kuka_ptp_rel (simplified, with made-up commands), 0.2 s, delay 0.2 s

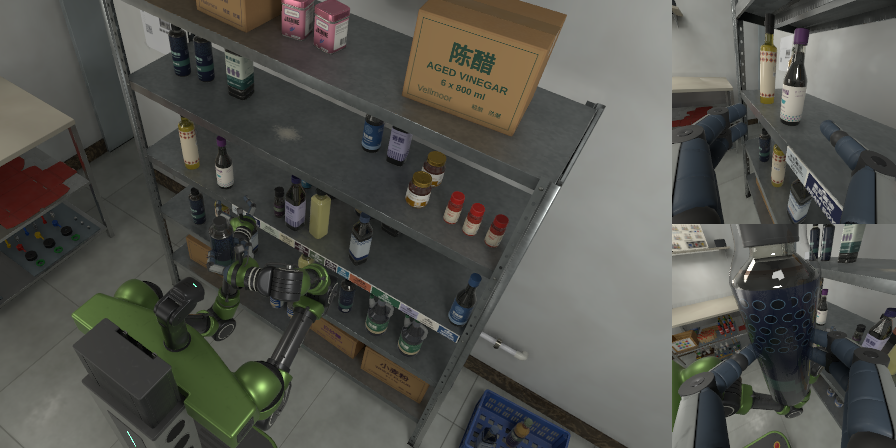R joints -8 98 125 104 -92 143, 261 28 1322, 39 88 -26, 92 -40 0, 53, tips 0 -35 145, 12 35 146, -12 35 146. L joints -11 34 136 -30 -82 95, 591 309 1056, 52 85 0, 85 -52 0, 81, tips 0 50 146, 12 -49 146, -12 -48 147. Torso joints 272. Base. Camera -366 -645 2442, 59 32 -74, 55 -83 8

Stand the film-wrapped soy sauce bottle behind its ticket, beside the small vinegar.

R: PTP_REL {A1 0.27, A2 -7.86, A3 -0.18, A4 5.63, A5 1.04, A6 -8.91}
R: GRIP(38.2)
L: PTP_REL {A1 1.83, A2 4.28, A3 3.18, A4 8.73, A5 -7.32, A6 -3.09}
L: GRIP(84.4)
